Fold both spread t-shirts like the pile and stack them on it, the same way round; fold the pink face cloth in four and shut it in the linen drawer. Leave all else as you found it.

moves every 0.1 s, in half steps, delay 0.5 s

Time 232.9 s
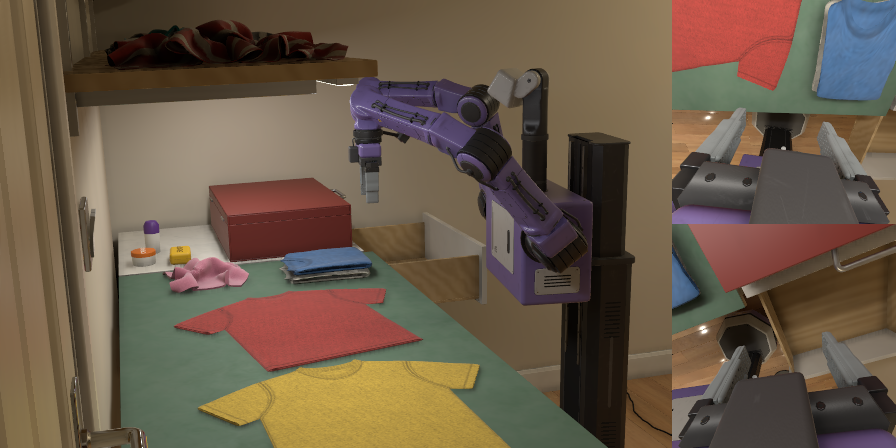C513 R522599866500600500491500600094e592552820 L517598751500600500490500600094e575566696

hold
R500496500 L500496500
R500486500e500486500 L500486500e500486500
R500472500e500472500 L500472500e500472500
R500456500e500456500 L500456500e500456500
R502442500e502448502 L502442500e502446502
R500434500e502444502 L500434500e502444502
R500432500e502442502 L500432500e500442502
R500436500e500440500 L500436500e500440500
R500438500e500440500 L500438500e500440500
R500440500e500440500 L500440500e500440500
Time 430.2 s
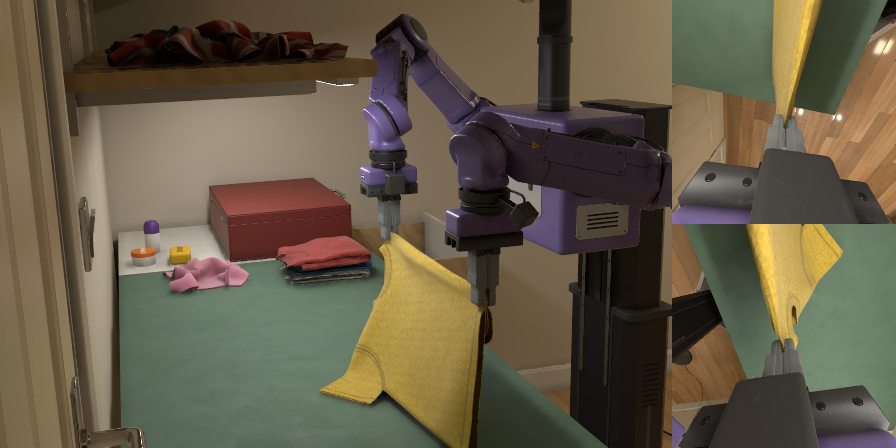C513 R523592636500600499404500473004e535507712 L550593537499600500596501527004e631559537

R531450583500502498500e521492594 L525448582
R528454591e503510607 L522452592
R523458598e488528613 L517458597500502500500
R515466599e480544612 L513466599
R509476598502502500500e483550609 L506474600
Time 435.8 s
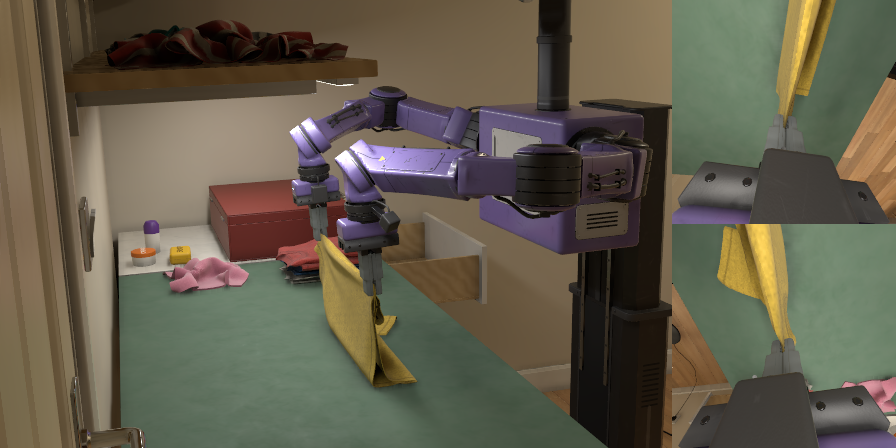C513 R486613705506600502403507476004e528547774 L511613605507600501597493524004e572554551

hold
hold
hold
hold
L500498498
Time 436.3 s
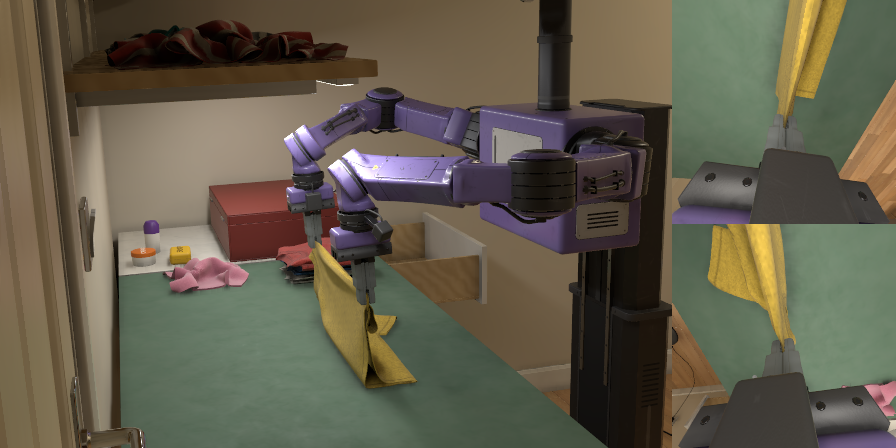C513 R485614705506600502403506476004e528547773 L510614605506600501597494525004e572555551

hold
hold
hold
hold
hold
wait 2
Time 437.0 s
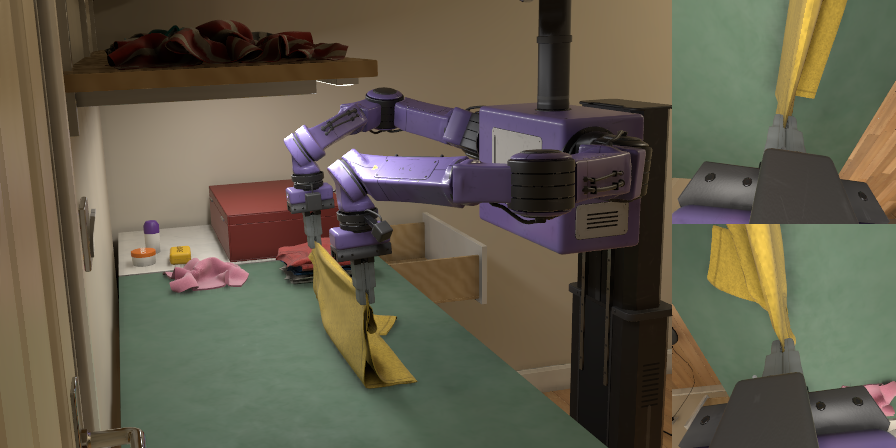C513 R485614705506600502403506476004e528547773 L510614604506600501597494525004e572555551

R481522493e488514488 L480524495502502500500
R459544488500500498500 L459546490502502498500
R444564484501500496500 L443566486
R436572481 L436572483503502496500
R436574483501500496500 L436572483
R438570483 L438570483500500498500
R440568484500500498500 L439568486500500498500e459544545
R440568484500500498500 L439568486e465546546
R441568486500500498500 L441568486500500498500
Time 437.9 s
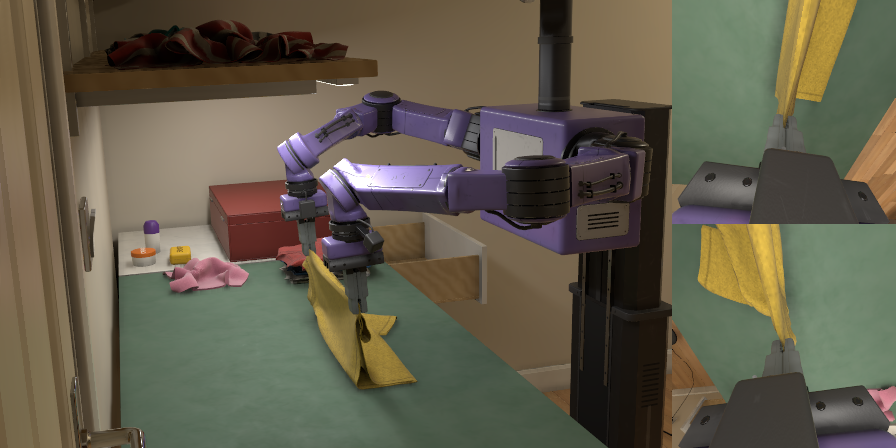C513 R479621703507600502403508476004e523550767 L504621603507600502597493524004e568560555

R442564484500500498500 L443566486500500498500
R446562484500500498500 L445564488501500496500
R448560485500500498500 L447560489501500496500
R450558485501500496500e483552433 L447558489
R453552487 L453554489500500498500
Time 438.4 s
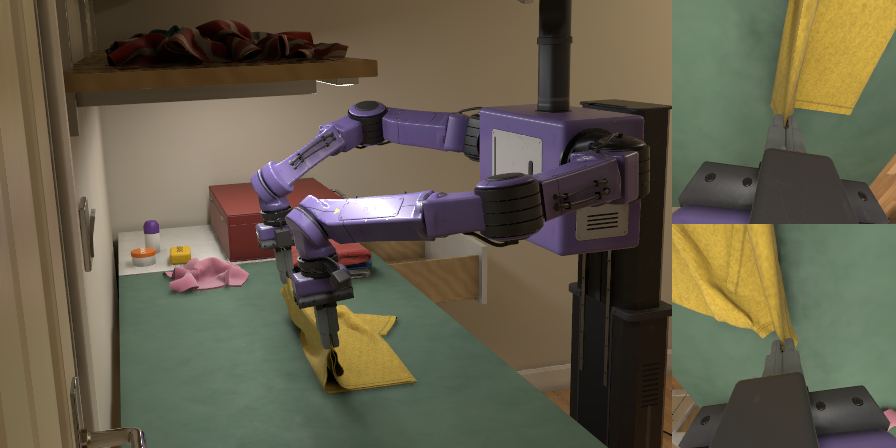C513 R468634700510599502403510476004e517555758 L492633600510599503597490523004e561566562

R467536489 L467538493
R483520494500500500500
hold
hold
hold
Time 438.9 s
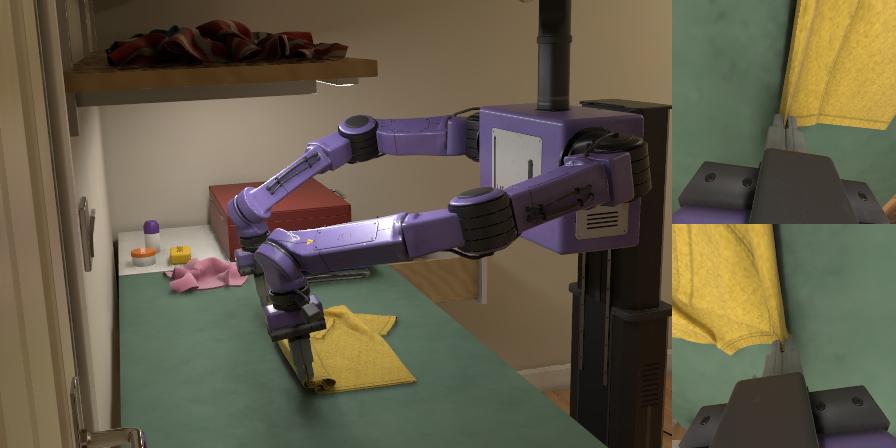C513 R457646697513599503404513476004e511562745 L481646598513599504596487523004e554573575

hold
hold
hold
R496498499500500500508 L498498498500498498507
R492498499500500502518 L494498497500498500517
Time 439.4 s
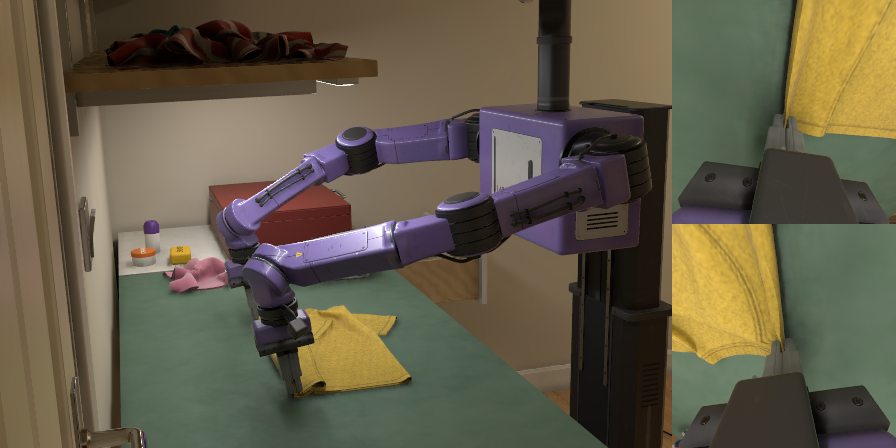C513 R453650696514599503404514476004e510567739 L477651597513599504596486523004e551576583

R488500498499500506500 L488500496497498504500
R482500496498500512500 L482500498496500512500
R477502495496500518500 L475500494496500518500
R471502492495500522500 L471500492495500522500
R467500491495500523500 L467500491495500523500
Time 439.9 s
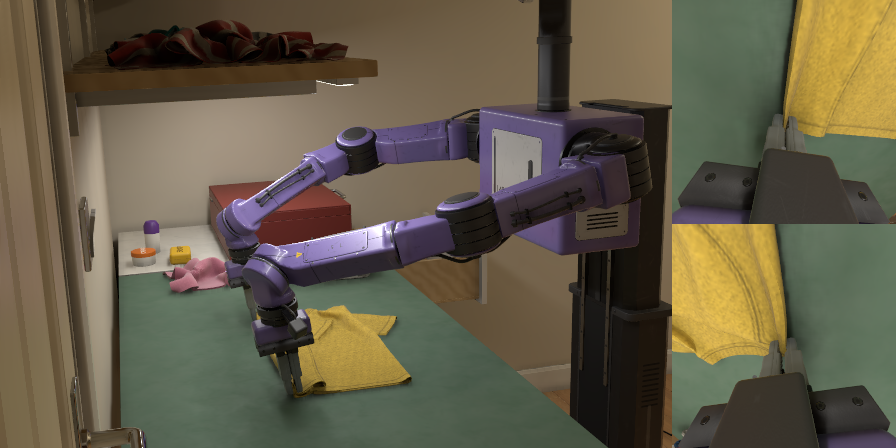C513 R453651696513599503404514476012e510567739 L477651597513599504596486523011e551576583

R465496491495500523503 L465496489493500523503
R467484491495500523500 L467486491493500523500
R475468494495500520503 L473470494495500520503e510486475
R494444497 L492444497e513476461
R512428502 L510426501e517468454
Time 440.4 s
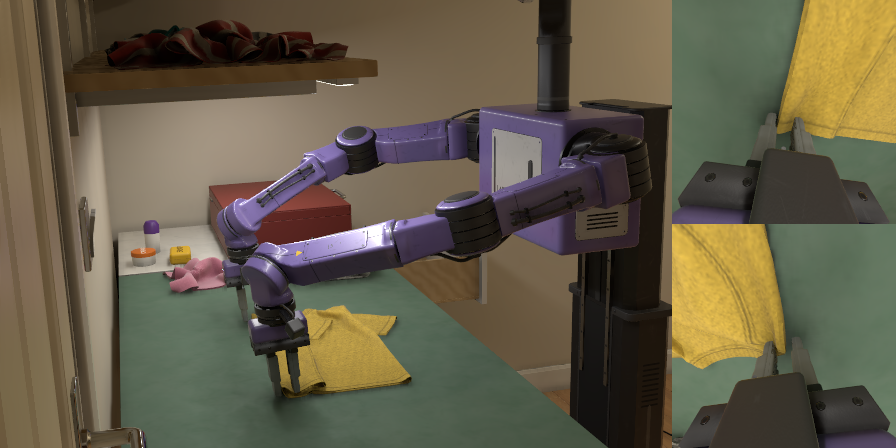C513 R449651695506600501403506476022e510567739 L474651596506600502597494524021e551576582

R516438504500500500500 L516436502
R512462504 L514462504500500498500
L506486503500500498500
hold
R500500500 L500500500
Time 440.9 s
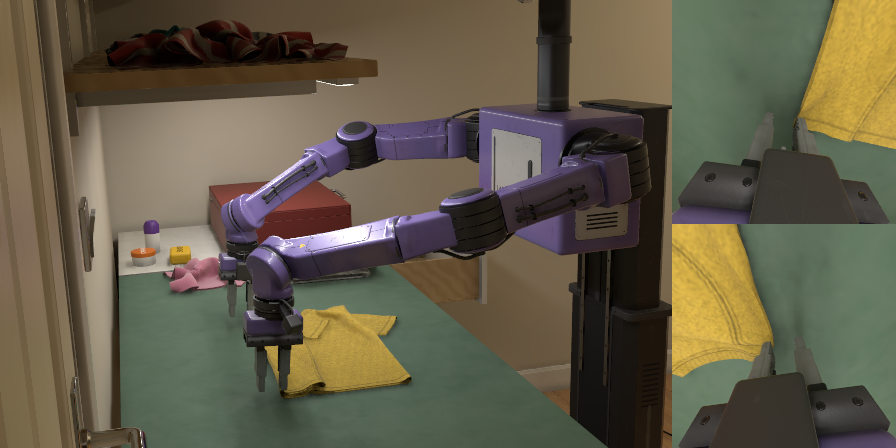C513 R443647694492600498403491476028e511564742 L468647595492600498597508524027e552573578

hold
hold
hold
hold
R523476507500500498503 L518484500500500498500
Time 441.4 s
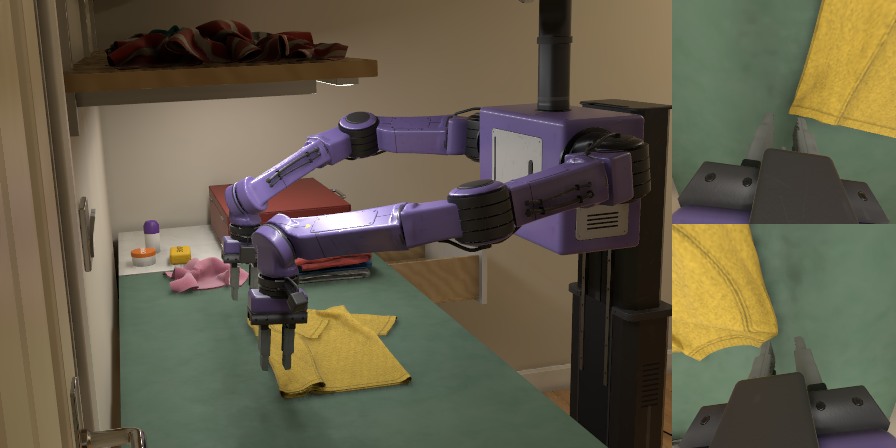C513 R445639694492600498403491476028e512559746 L470639595492600498597509524027e554570573

R549450513501500494506e516472545 L540466504501500494500
R574426520501500490500e524464562 L562450505501500492500
R592420521502500488500 L576444506503500492503
R602426522502502488500 L584446508503500490500
R610438519503502490503 L588450508503500490500e544470442
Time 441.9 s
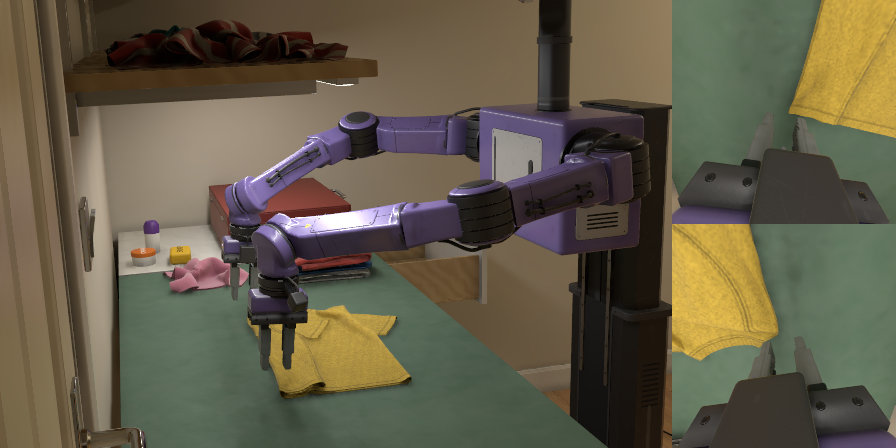C513 R445639694492600498403491476028e512559746 L470639595492600498597508524027e554570573

R617448516503504492500 L592456509501500490500e546476446
R623454513501508494500 L593462511
R627460514501510496500 L595466517
R627468514500510498500 L592472521
R625476513500508498500e547502555 L590478523
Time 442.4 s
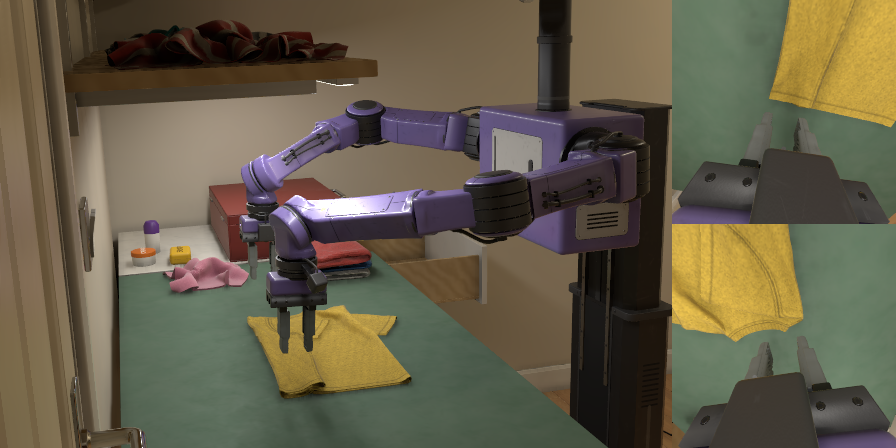C513 R459627697496600499403496476034e517552757 L481631596495600499597505524030e560564564

R614484510500508498500 L580482523
R582492507 L558490518
hold
hold
hold
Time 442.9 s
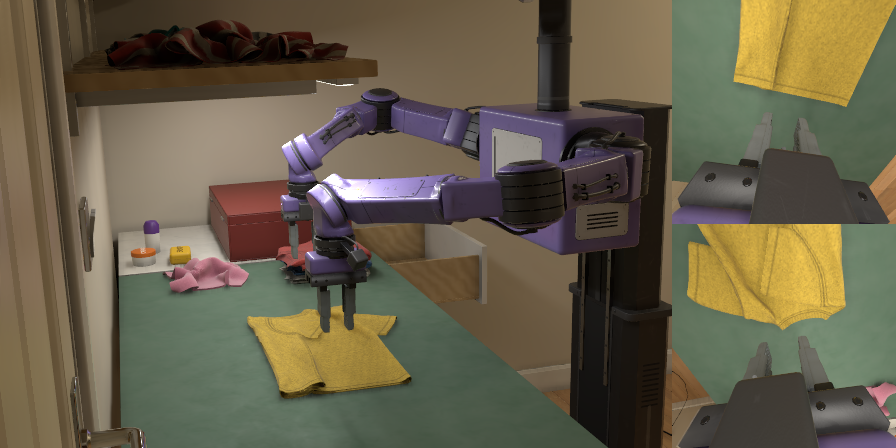C513 R482618700499600499402499481037e526547771 L499623599499600499597501524030e569559553

L500500500
R502500500
R506502499500502500500 L504500501
R524512487500510500500 L515514506
R546526476500518500500 L529528512e509516493
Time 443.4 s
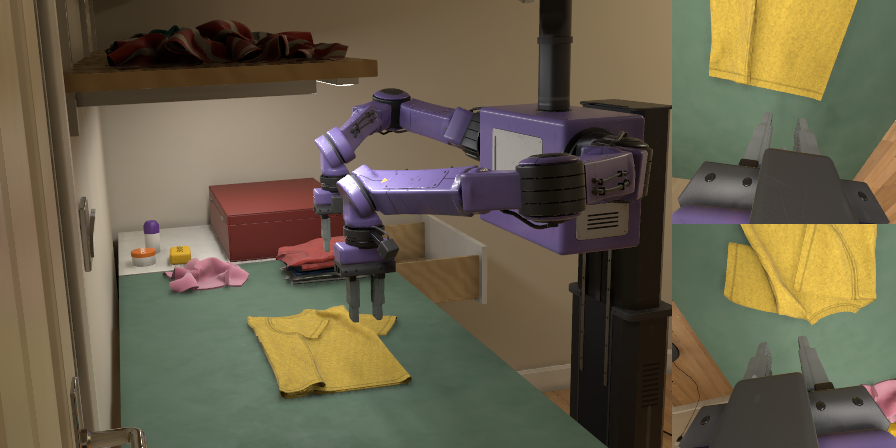C513 R497616702499600499401499484037e532548777 L509621602499600499597501524030e575556549

R563542466502526500500 L542544520e512526489
R572554462500530500500 L545552522
R572562462500534500500e474502472 L545558522502502500500
R570572463500536498500e468512465 L541564522
R563576466500536498500 L535568521
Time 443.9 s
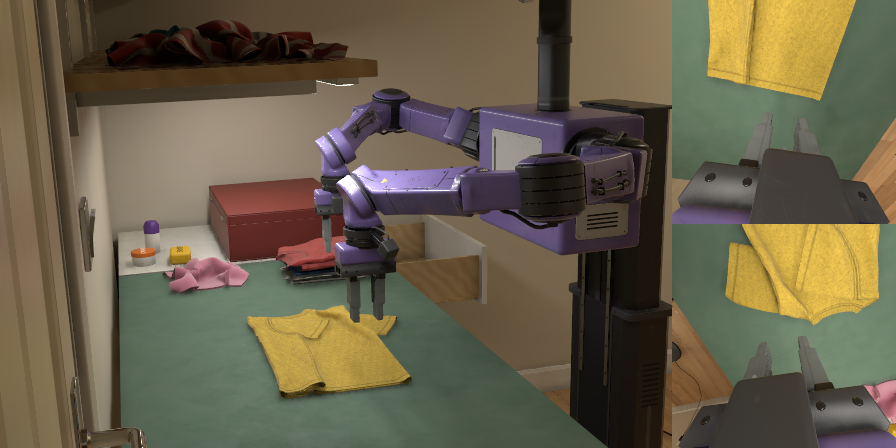C513 R498616701500600499401500486037e532548777 L510621602500600499597500524030e575556549

R554580471500536500500 L530570518
R546584476498532500500 L522572515
R537586479498528500500 L516570514
R529586484498522500500e473538464 L511568512
R520582487500518500500e474540466 L507562509
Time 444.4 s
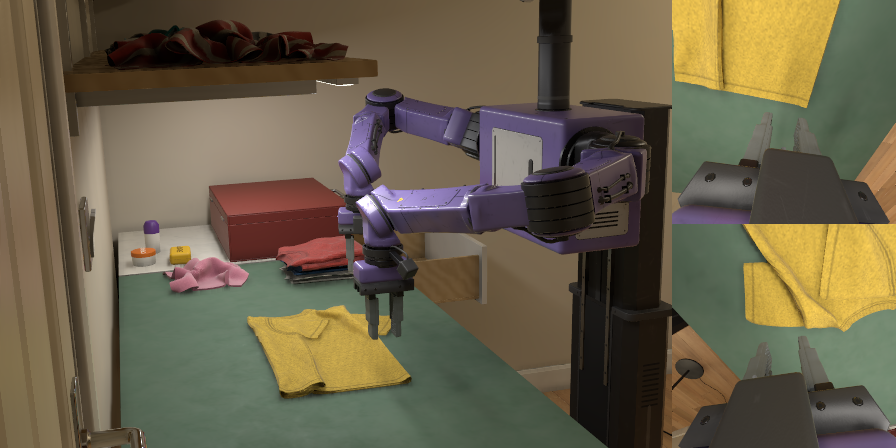C513 R511627694500600500400500506037e527548773 L518632606500600500597500524030e577562547

R511560491 L503546505
hold
L502510502500500500500
R502502500
hold
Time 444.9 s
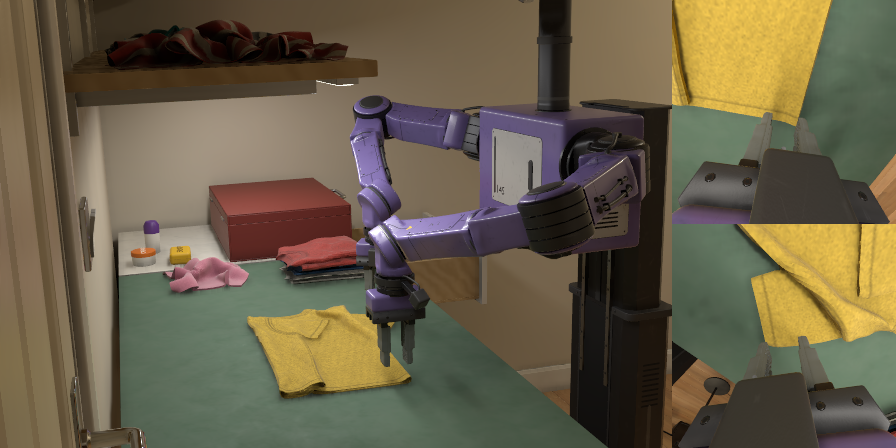C513 R521645689500600501404500529037e519554763 L523647609500600500597500523030e576569549

hold
hold
R500502500 L498502500
R500504500 L500504500
R500508500 L500506500
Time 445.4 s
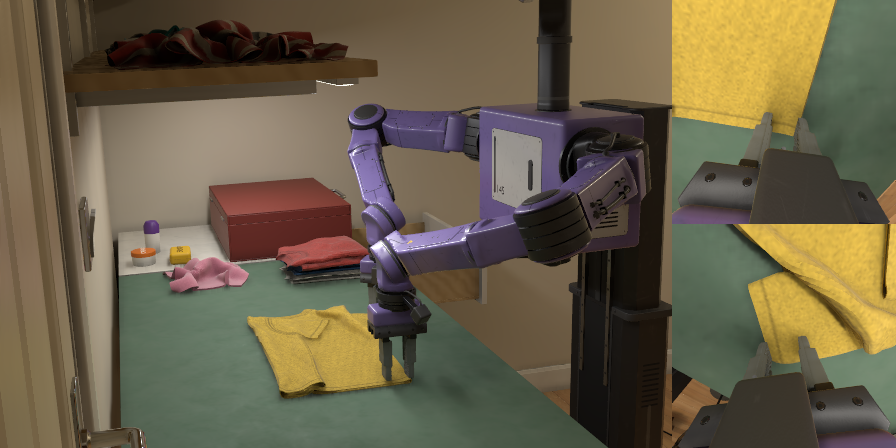C513 R522651688500600501405500532037e518557761 L523651610500600500597500523030e575570549

R500508500 L500508500
R500508500
R500508500 L500506498500500500497
R500508500 L500504498500500500496
L500506500500500500508
L500508500500500500503
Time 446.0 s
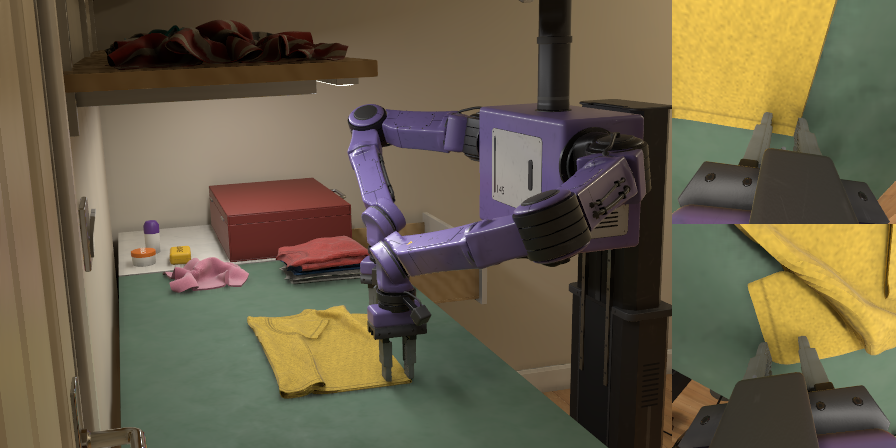C513 R522652688500600501405500532037e518557761 L523652610500600500597500523030e575570549

R500506500500500500494 L500510500500500500496
R498506502 L498508500
R496506501500500500492 L496508499500500498495
R494506503
R492504503500500500495 L494508497500500498495
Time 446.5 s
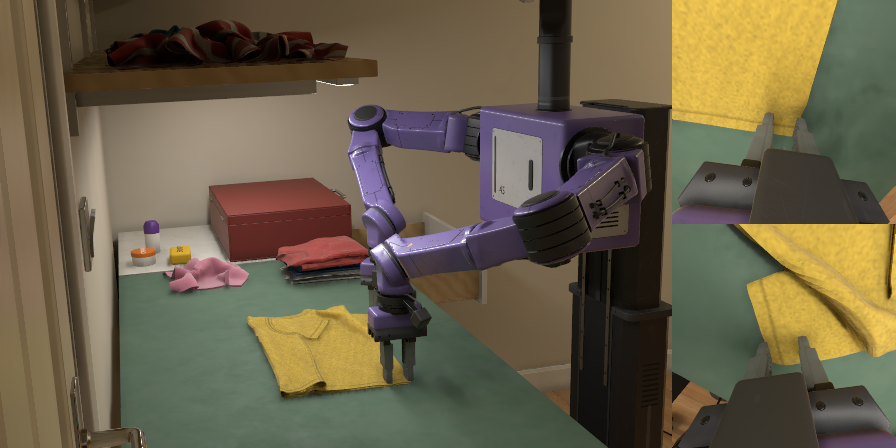C513 R522653688500600501405500532037e518557761 L523653610500600500597500524029e575571549

R492506503 L494506497
R492506503500500500494 L494506497500500500496
R490506503
R490506503500502500495 L494508497500500500497
R490506503 L492508497
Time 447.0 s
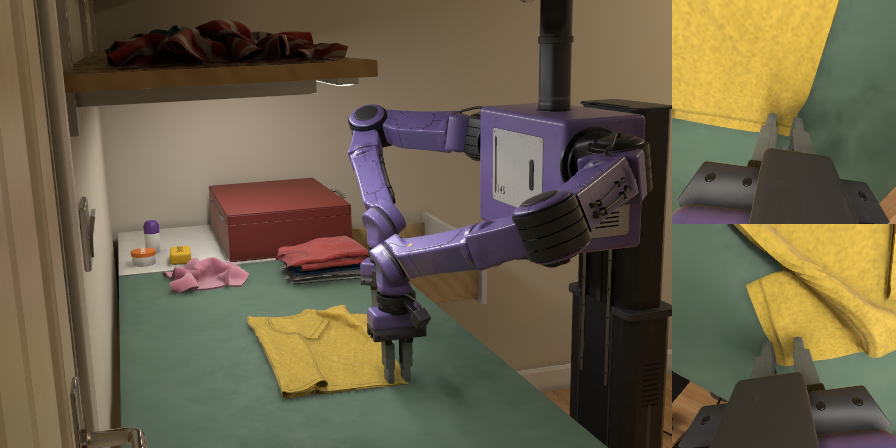C513 R522653688500600500405500532021e518557761 L523653610500600500597500524015e575571550

R490506503500500500496 L492506497500500498497
R489506505 L490506497
R490506503502500500500
R489506505502500500495 L490508497
R490506503
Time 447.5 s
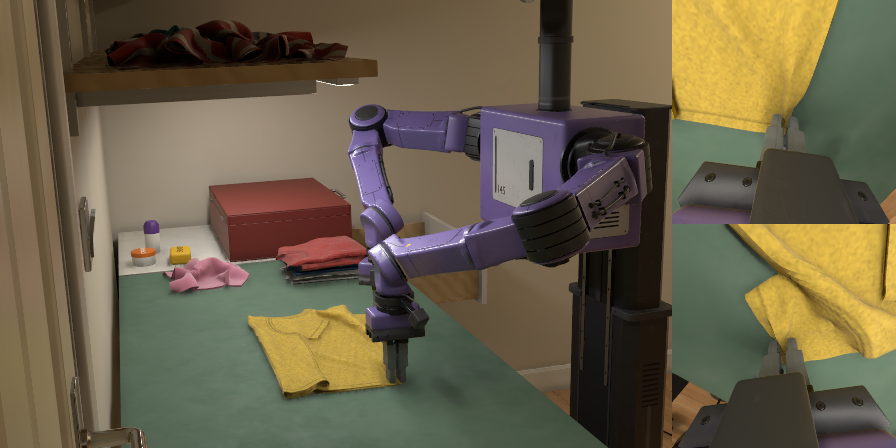C513 R521653689500600500405500533010e518557762 L522653609500600500597500524008e575571550

L492506497
R492506503
hold
hold
hold
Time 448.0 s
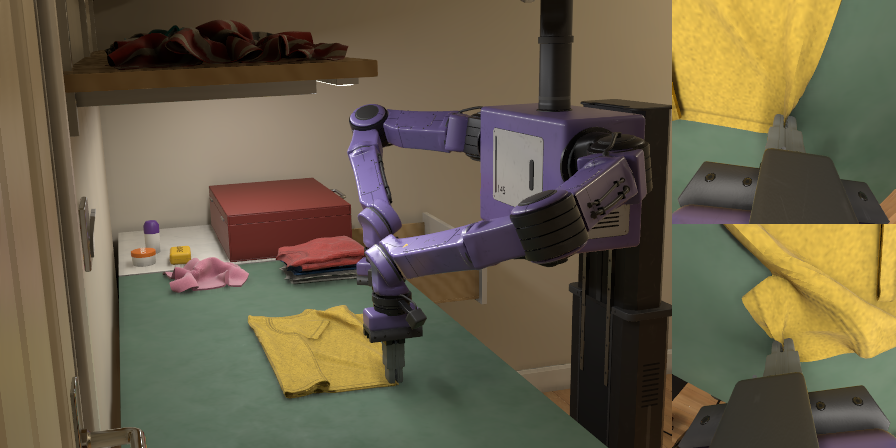C513 R520653689501600500405500532003e519557762 L521653609501600500597499524003e574571550

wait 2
R503502505500502502500
R513496506
R525494510
R533492509
R535492507
R534494505
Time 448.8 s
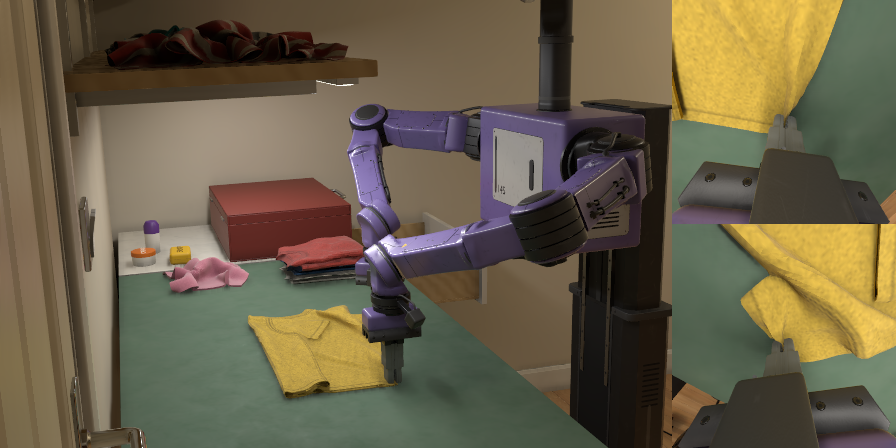C513 R519653689501600500405500532003e519557762 L521653609501600500597499524003e574571550

R524496503
hold
R504500501
hold
hold
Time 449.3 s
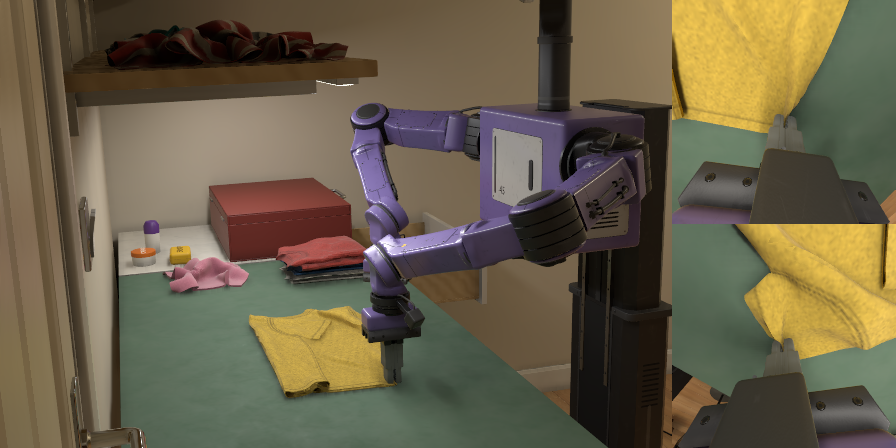C513 R524651691500600500406500533003e520556764 L521653609501600500597499524003e574571550

hold
hold
R498502498
hold
hold
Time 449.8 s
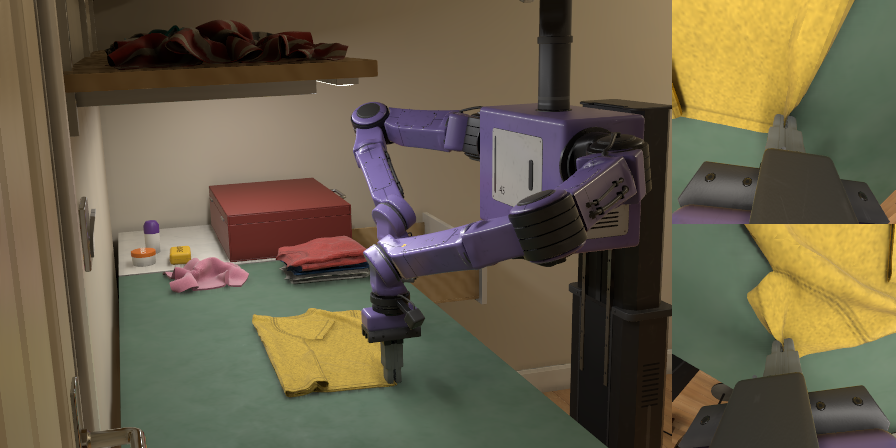C513 R527651691500600500406500533003e520556764 L521653609501600500597499524003e574571550

hold
R506494501 L500504500500500502500
R512486504500498500500 L500502500500498502500
R504478501500494498500e508496515 L500500500500498500500
R490472499499488496500e510494514 L498498500501500496500
R482462498499482494500 L496494497501500494500
R478452497499478494500 L494490497501500492500
R475442494499476494500 L492486497503500492500
R469438492499474492500 L492486497503500490500
